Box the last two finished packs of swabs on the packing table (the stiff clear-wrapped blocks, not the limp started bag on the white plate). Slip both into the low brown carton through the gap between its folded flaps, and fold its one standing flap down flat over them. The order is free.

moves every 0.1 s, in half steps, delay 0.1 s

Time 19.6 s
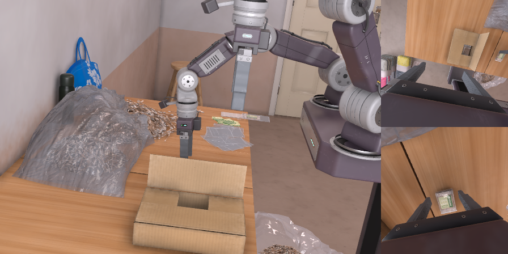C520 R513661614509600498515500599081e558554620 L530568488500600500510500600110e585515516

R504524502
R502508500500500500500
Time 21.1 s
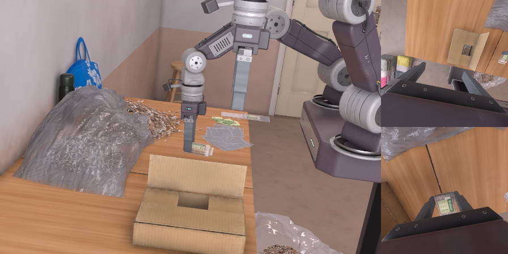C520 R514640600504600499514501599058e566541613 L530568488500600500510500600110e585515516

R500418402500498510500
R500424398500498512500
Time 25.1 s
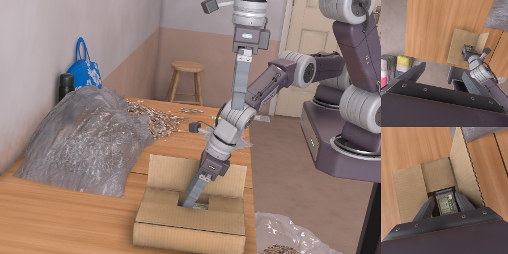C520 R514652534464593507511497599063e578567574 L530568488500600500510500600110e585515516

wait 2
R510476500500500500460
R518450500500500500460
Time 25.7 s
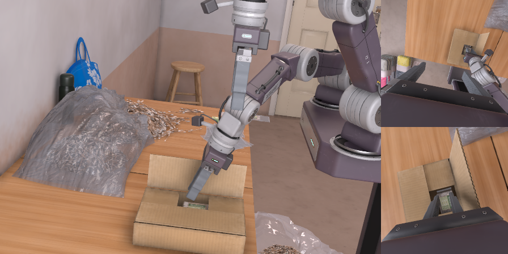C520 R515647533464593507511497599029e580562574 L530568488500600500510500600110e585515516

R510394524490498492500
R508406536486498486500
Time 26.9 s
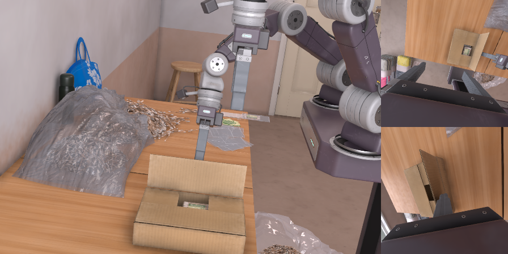C520 R519635551493592462509539592000e573536601 L530568488500600500510500600110e585515516

R498502438
R498512436
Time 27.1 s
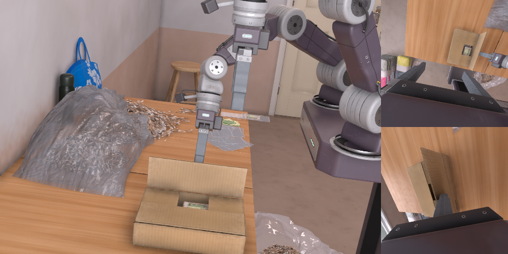C520 R518635544493592462509539592000e572539598 L530568488500600500510500600110e585515516

R498526438
R496538444
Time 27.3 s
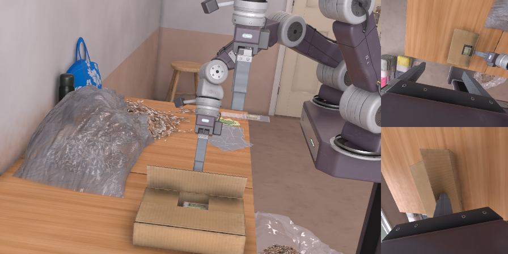C520 R518637538493592462509539592000e571543594 L530568488500600500510500600110e585515516

R498548458
R500550468
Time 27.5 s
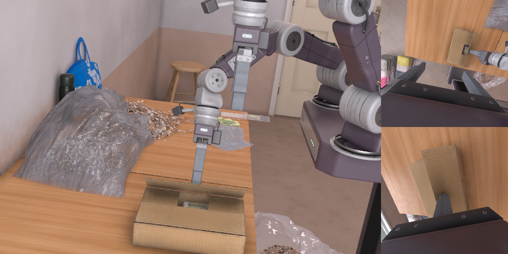C520 R517641532493592462509539592000e570549590 L530568488500600500510500600110e585515516

R500542482
R500532492
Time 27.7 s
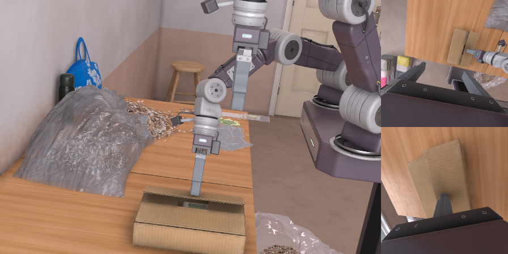C520 R517647529493592462509539592000e570555588 L530568488500600500510500600110e585515516

R500516498
hold
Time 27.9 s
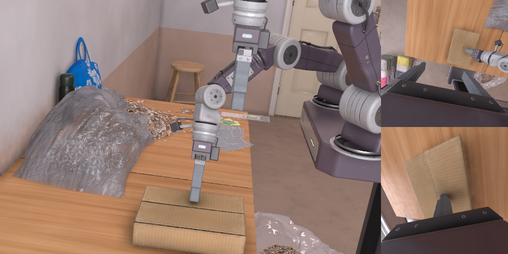C520 R517650528493592462509539592000e569558587 L530568488500600500510500600110e585515516

hold
hold
R506478504
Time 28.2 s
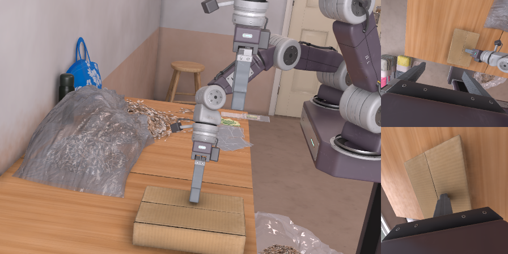C520 R517650528493592461508539592000e569559587 L530568488500600500510500600110e585515516

R512454510500500502540
R526428524500500502540
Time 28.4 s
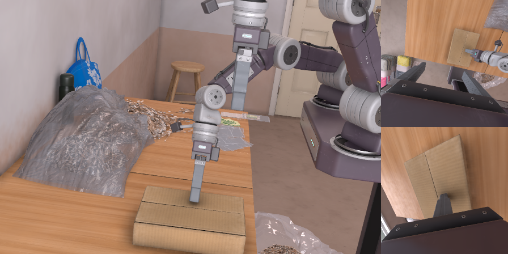C520 R517649528493592461509539592000e569557587 L530568488500600500510500600110e585515516

R542416536500500500540
R548406542500500498540
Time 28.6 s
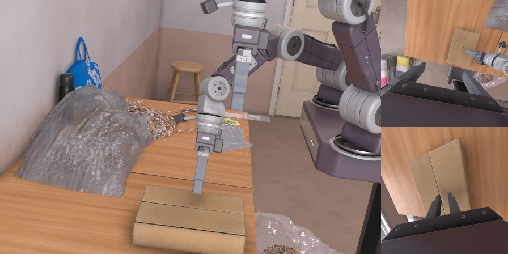C520 R519644529492592461508539592022e572549589 L530568488500600500510500600110e585515516

R548406542500500498533
R540422534
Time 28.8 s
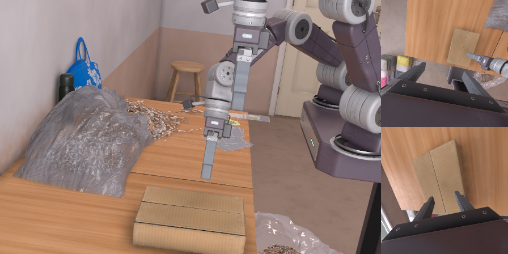C520 R523635533492592461508540591062e576538592 L530568488500600500510500600110e585515516

R530446526
R518472514
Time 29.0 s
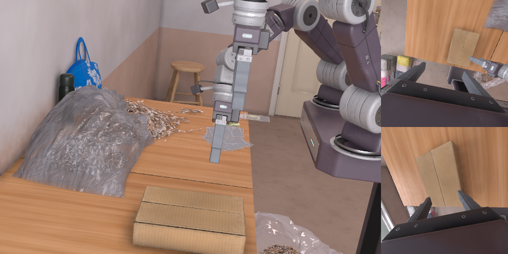C520 R528624538492592461509540591080e581530596 L530568488500600500510500600110e585515516

R508490506
R502498502
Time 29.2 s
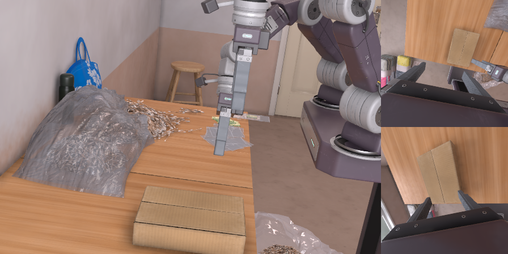C520 R530620540492592461509540591080e583528597 L530568488500600500510500600110e585515516

hold
hold
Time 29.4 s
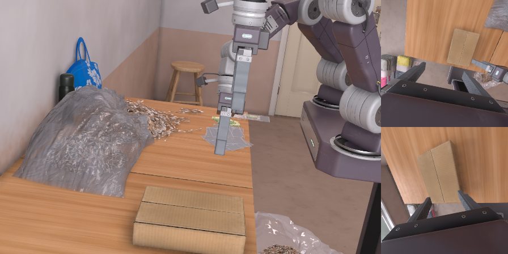C520 R531620540493592461509539591080e583528597 L530568488500600500510500600110e585515516

hold
hold
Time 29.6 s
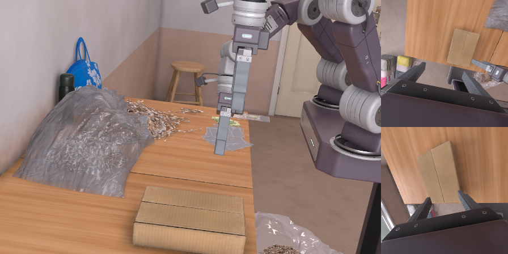C520 R530620540493592461509539592080e582528597 L530568488500600500510500600110e585515516

hold
hold
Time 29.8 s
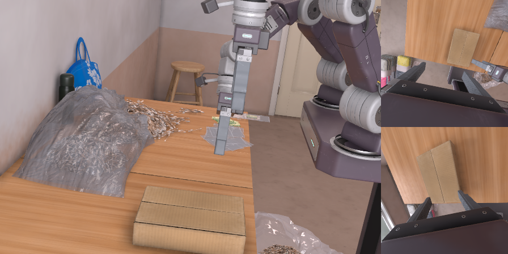C520 R530620540493592461509539592080e582528597 L530568488500600500510500600110e585515516

hold
hold
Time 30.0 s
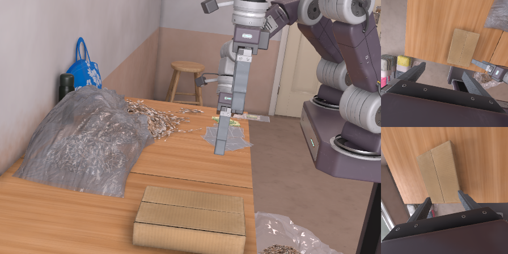C520 R530620540493592461509539592080e582528597 L530568488500600500510500600110e585515516

hold
hold
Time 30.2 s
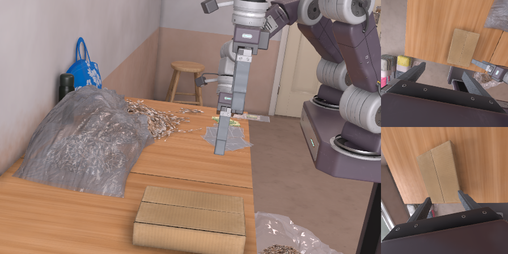C520 R530620540493592461509539592080e582528597 L530568488500600500510500600110e585515516

done
